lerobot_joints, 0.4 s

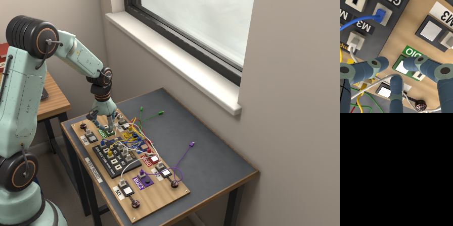R joints -9 15 117 -3 38 -58, 397 62 74, 0 0 -100, 36 93 0, 23, tips 0 -21 146, 17 9 146, -17 10 146. Torso joints 228. Base. Camera -279 -744 934, 64 46 -61, 58 -81 0
{"j1.pos": -8.6, "j2.pos": 15.4, "j3.pos": 116.8, "j4.pos": -2.6, "j5.pos": 38.1, "j6.pos": -58.4, "grip.pos": 17, "thumb_x.pos": 0.0, "thumb_y.pos": -20.6, "thumb_z.pos": 146.3, "index_x.pos": 16.6, "index_y.pos": 9.5, "index_z.pos": 145.9, "middle_x.pos": -16.9, "middle_y.pos": 9.6, "middle_z.pos": 145.9, "t1.pos": 227.5, "forward.pos": 0.0, "left.pos": 0.0, "turn_left.pos": 0.0}

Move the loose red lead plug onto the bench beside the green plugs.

{"j1.pos": -8.5, "j2.pos": 15.6, "j3.pos": 116.5, "j4.pos": -2.5, "j5.pos": 38.3, "j6.pos": -58.6, "grip.pos": 18, "thumb_x.pos": 0.0, "thumb_y.pos": -21.7, "thumb_z.pos": 146.3, "index_x.pos": 18.4, "index_y.pos": 10.5, "index_z.pos": 146.9, "middle_x.pos": -18.2, "middle_y.pos": 10.4, "middle_z.pos": 146.4, "t1.pos": 227.5, "forward.pos": 0.0, "left.pos": 0.0, "turn_left.pos": 0.0}
